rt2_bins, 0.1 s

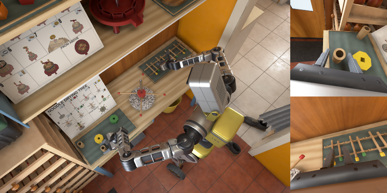R 570 -281 127, 75 -14 -64, -18 -98 0, 26. L 477 488 52, 33 69 -64, 91 -42 0, 56. Base. Camera 41 527 1471, 29 -33 -90, -78 -62 -2

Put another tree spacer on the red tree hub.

0 128 128 128 128 128 128 196 128 128 128 128 128 128 125 128 128 128
